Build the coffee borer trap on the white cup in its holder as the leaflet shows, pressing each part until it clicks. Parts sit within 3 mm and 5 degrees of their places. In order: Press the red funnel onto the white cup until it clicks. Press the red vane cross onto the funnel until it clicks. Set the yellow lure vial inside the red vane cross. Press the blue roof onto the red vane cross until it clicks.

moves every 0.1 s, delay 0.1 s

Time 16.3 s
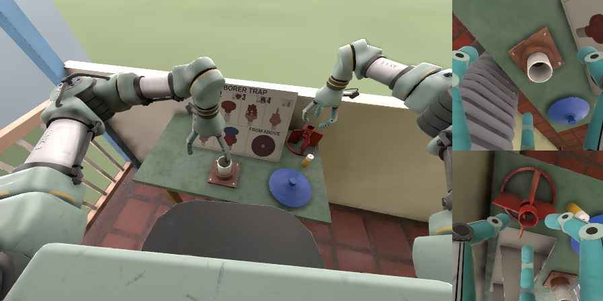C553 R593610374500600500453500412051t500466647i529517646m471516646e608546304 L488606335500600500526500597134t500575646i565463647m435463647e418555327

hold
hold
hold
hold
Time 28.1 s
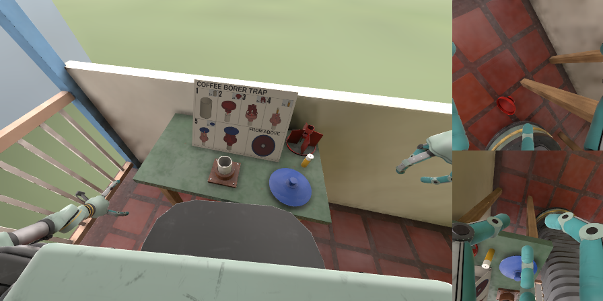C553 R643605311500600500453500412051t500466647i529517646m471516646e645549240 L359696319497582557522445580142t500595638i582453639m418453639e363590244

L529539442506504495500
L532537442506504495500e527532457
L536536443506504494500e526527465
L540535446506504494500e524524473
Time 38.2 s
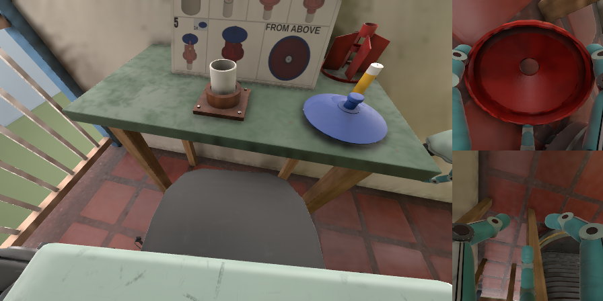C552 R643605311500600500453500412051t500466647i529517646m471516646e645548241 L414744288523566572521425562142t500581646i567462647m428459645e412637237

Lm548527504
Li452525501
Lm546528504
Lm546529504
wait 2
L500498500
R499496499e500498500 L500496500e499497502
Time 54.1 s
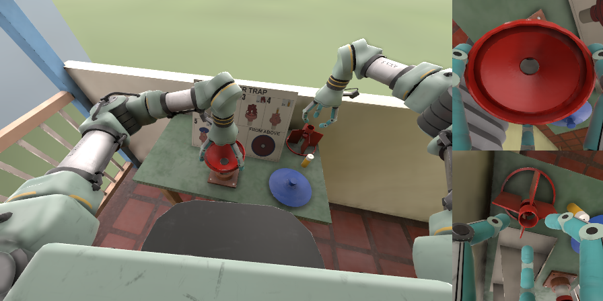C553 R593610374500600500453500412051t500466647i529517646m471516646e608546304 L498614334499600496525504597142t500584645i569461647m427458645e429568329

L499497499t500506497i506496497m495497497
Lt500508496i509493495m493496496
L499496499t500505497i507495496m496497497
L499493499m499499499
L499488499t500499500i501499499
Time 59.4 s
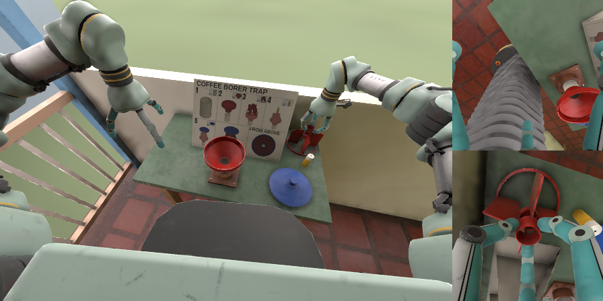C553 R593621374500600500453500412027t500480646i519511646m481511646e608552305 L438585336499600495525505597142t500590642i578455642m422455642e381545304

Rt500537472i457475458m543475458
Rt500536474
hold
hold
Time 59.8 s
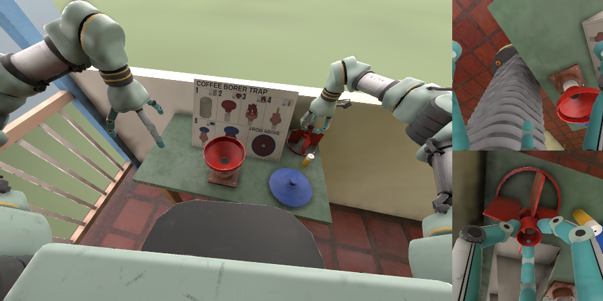C553 R593621374500600500453500412025t500482645i518512646m482511646e608552305 L438585336499600495525505597142t500590642i578455642m422455642e381545304

R500489499
R500478498
R499461497
R498448494
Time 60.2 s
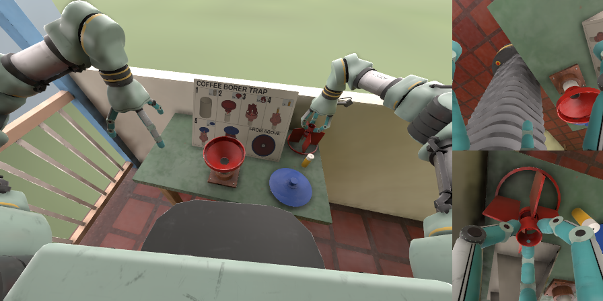C553 R593618374500600500453500412025t500482645i518512646m482511646e608551305 L438585336499600495525505597142t500590642i578455642m422455642e381545304

R495438486
R491435475
R486439461
R481448449
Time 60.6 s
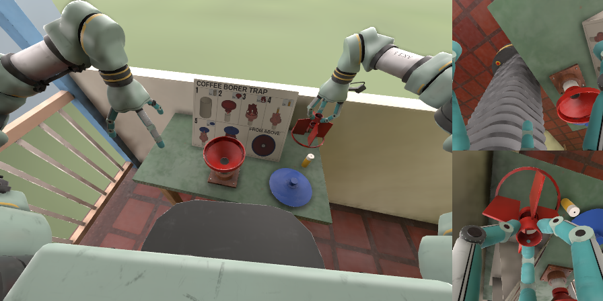C553 R591600370500600500453500412025t500482645i518512646m482511646e611541302 L438585336499600495525505597142t500590642i578455642m422455642e381545304

R476458440
R470467436
R461474439499500501500
R452477444
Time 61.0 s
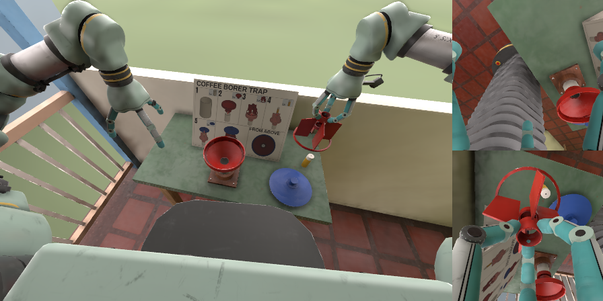C553 R584587353500600501453501412025t500482645i518512646m482511646e619533293 L438585336499600495525505597142t500590642i578455642m422455642e381545304

R442480454
R434481463
R429483473499500501500
R426484481
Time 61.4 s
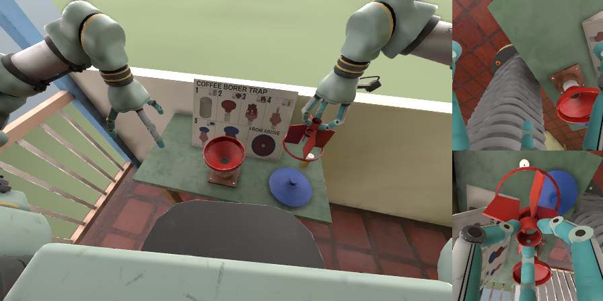C553 R567581340500600500453500412025t500482645i518512646m482511646e620530291 L438585336499600495525505597142t500590642i578455642m422455642e381545304

R424485487 L500499499
R423486491
R423487494t500534476
R423488495
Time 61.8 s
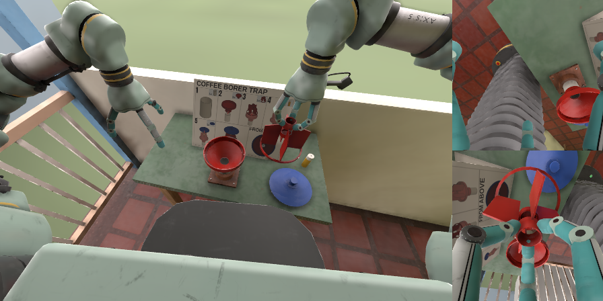C553 R544577336500600500453499412025t500482645i518512646m482511646e608527301 L439585336499600495525505597142t500590642i578455642m422455642e381545304

R423488496
R423490496500500501500
R425492496
R429496495
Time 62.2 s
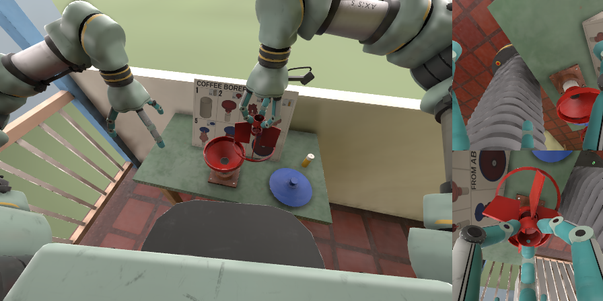C553 R521574335499600499453499412025t500482645i518512646m482511646e589524311 L439585336499600495525505597142t500590642i578455642m422455642e381545304

R439502496500500501500
R450508496
R467515497
R482518497
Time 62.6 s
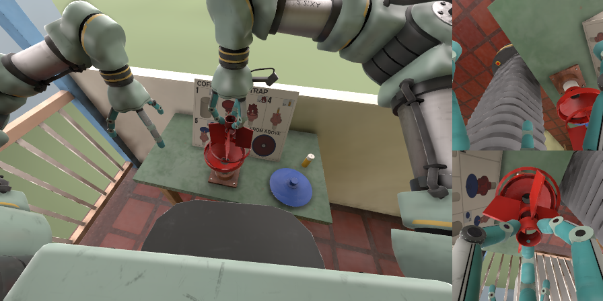C553 R502575334499600499453499412025t500482645i518512646m482511646e572524317 L439585336499600495525505597142t500590642i578455642m422455642e382545304

R493514498
R499508498
hold
hold
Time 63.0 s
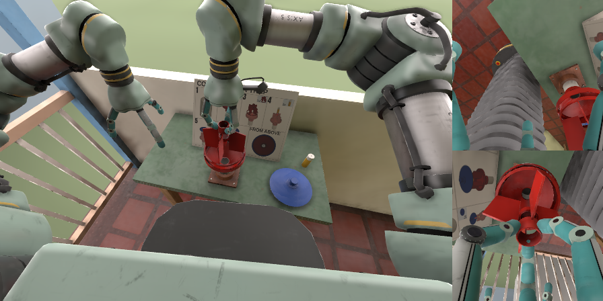C553 R499579334499600499453499412025t500482645i518512646m482511646e568527318 L439585336499600495525505597142t500590642i578455642m422455642e381545304

hold
hold
R501499499
hold
R502499499
R502499499
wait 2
R502501499500500501500
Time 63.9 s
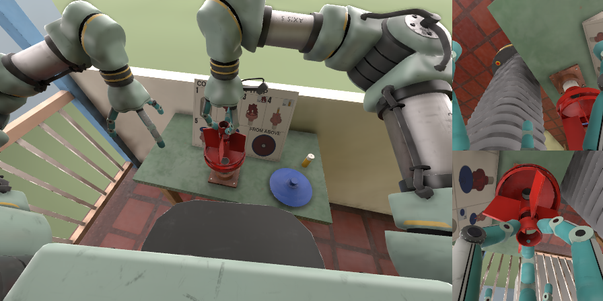C553 R499580334499600499453499412025t500482645i518512646m482511646e568528318 L439585336499600495525505597142t500590642i578455642m422455642e381545304

R503503499m543476458
R503506499499500501500
R502508499
R501509499
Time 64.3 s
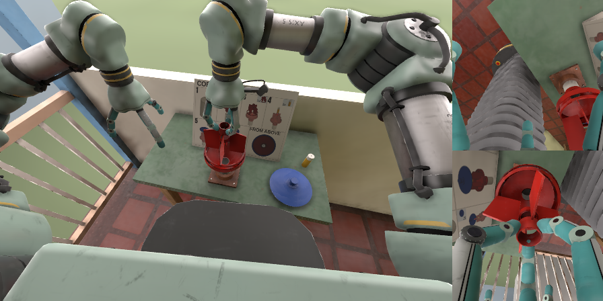C553 R499581334498600499453498412025t500482645i519512646m482512646e569529318 L439585336499600495525505597142t500590642i578455642m422455642e381545304

R501510499
R501511498
R501512498
R501512498
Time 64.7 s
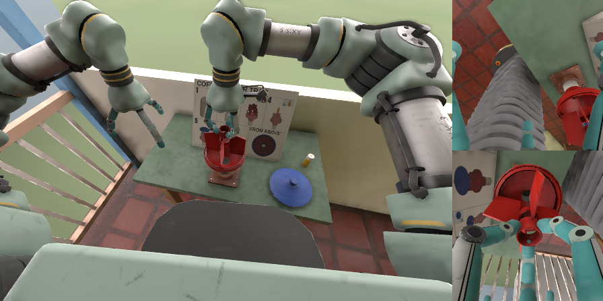C553 R499584334498600498453497412025t500482645i519512646m482512646e569531319 L439585336499600495525505597142t500590642i578455642m422455642e381545304

R501512499
R501514499
R502516499500500500500
R502517499t500535475i458475460m542474460
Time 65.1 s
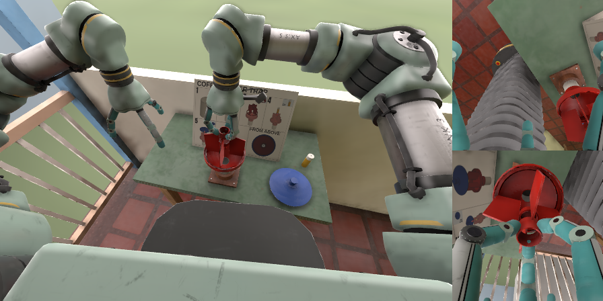C553 R499586335497600499453498412025t500482645i519512645m482512645e569533320 L439585336499600496525504597142t500590642i578455642m422455642e381545305

hold
hold
hold
R502509498
R502503498
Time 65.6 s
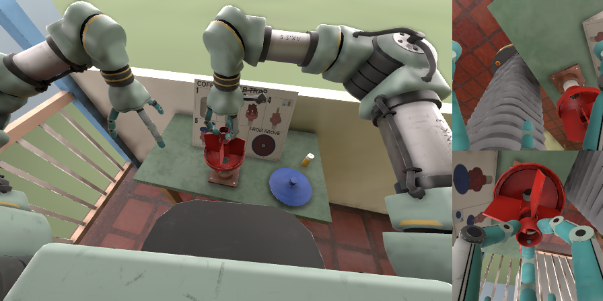C552 R499586336496600500453498412025t500482645i518512645m482512645e570533320 L439585337499600496525504597142t500590642i578455642m422455642e381545305

R502499498
R502495498
hold
R501495498
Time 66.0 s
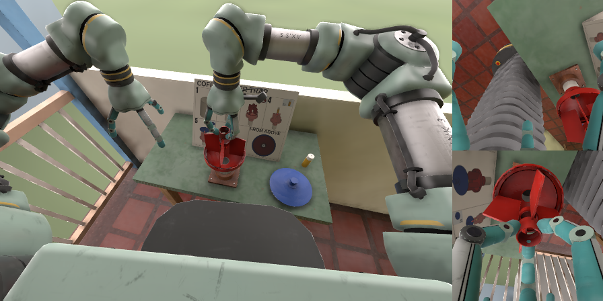C553 R499586334497600499453497412025t500482645i518512645m482512645e569532319 L439585336499600495525505597142t500590642i578455642m422455642e382545304

hold
hold
hold
hold
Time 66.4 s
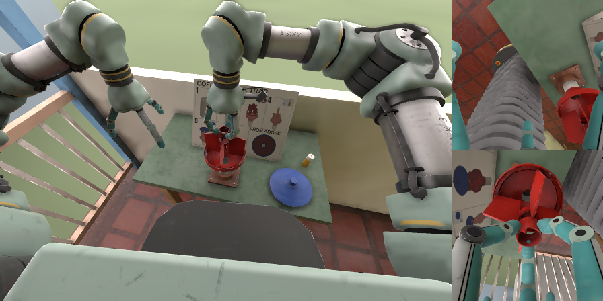C553 R499585334497600499453498412025t500482645i518512645m482511645e569532319 L439585336499600496525505597142t500590642i578455642m422455642e381545304

R501502499t500528483i465479473m535479473
R501504499t500510496i486492494m514492494
Rt500499500i500500501m500500501
R501500498t500498500i501501500m499501500
Rt500498499i502501499m498501499
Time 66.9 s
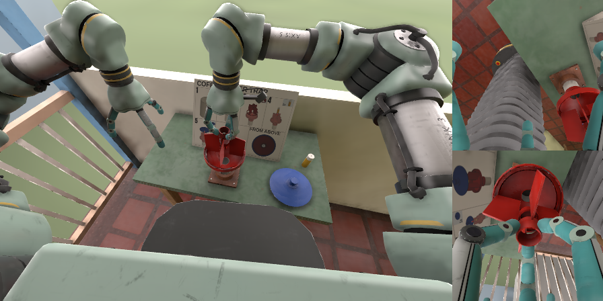C553 R499586334497600499453498412029t500479646i520512646m480512647e569532319 L439585336499600495525505597142t500590642i578455642m422455642e381545304

R502497499t500497499i503502499m497502499
R503490499t500493500i505503500m495503500
R506481500t500493502i505502501
R517475504i503501501m497501501
R532473509500499500500t500498501
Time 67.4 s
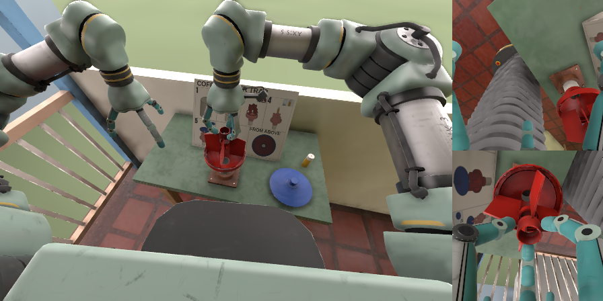C553 R500583334497600499453497412042t500472646i525515646m475515646e570529318 L439585336499600495525505597142t500590642i578455642m422455642e381545304

R549479515t500499500
R561489517500499499500
R568500515501499499500
R571510512
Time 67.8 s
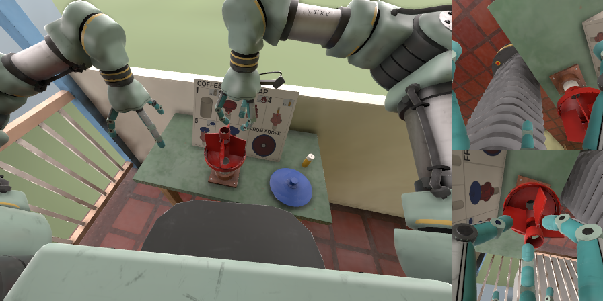C553 R511577338497600499454498411044t500470647i526515647m474515647e579526316 L439585336499600496525505597142t500590642i578455642m422455642e382545304

R571517508e554515482
R570522505500499499500
R569525503500498499500
R569527502
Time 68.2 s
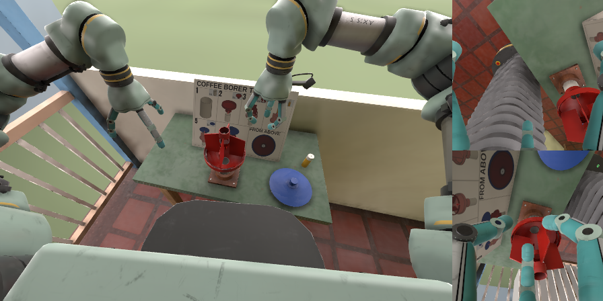C553 R534583342498600499455498411044t500470647i526515647m474515647e599531308 L439586336499600495525505597142t500590642i578455642m422455642e381545304

R569529501
R569530500
R568531500501499499500
R567532500
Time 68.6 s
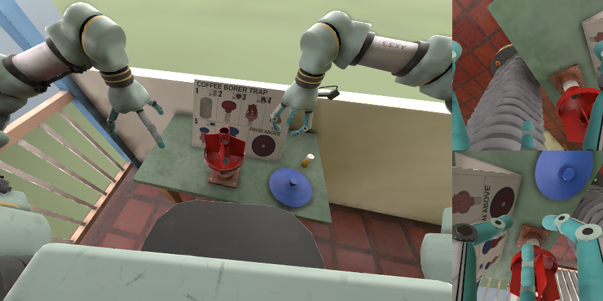C553 R553591343499600499456499410044t500470647i526515647m474515647e610535301 L439586336499600496525505597142t500590642i578455642m422455642e381545304

R566533500
R564535501501499499500
R559538500
R552540500500499499500
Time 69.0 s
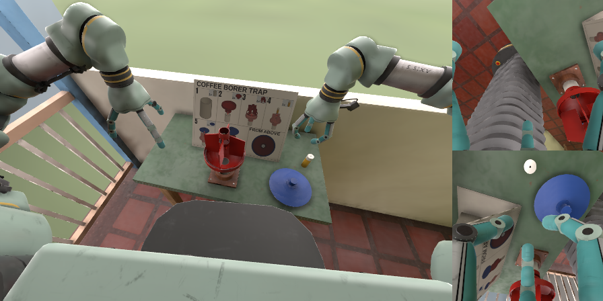C553 R573601343499600500457499410044t500470647i526515647m474515647e622541292 L439586336499600495525505597142t500590642i578455642m422455642e381545304

R540541499500499499500
R527539500
R515534499
R507527499
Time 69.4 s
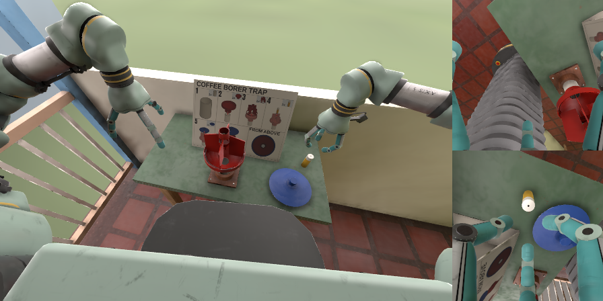C553 R586614344500600500458499409044t500470647i526515647m474515647e627547286 L438586336499600495525505597142t500590642i578455642m422455642e381545304

R502517499
R500509499
hold
hold
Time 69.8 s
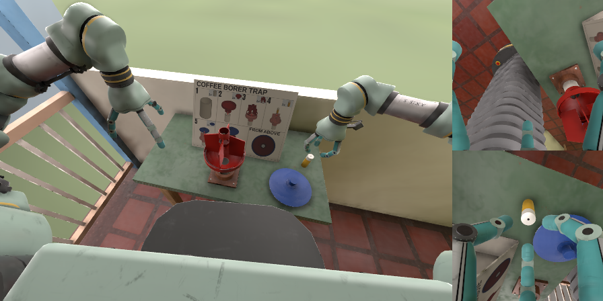C553 R588621344500600500458500409044t500470647i526515647m474515647e627551286 L439586336499600495525505597142t500590642i578455642m422455642e381545304

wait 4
R499498499
hold
hold
R498505498
R498512498
